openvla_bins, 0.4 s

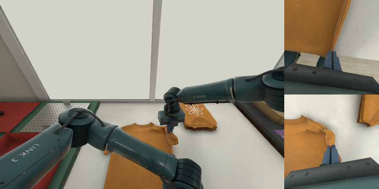R 137 178 617, 6 82 58, 99 -13 9, 3. L 128 361 409, 12 81 57, 99 -9 -7, 3. Base. Head 0 35. Camera 1356, 0 -82 -57

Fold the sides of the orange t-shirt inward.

99 121 122 134 151 125 3 108 123 125 127 140 111 6 128 128 128 128 128
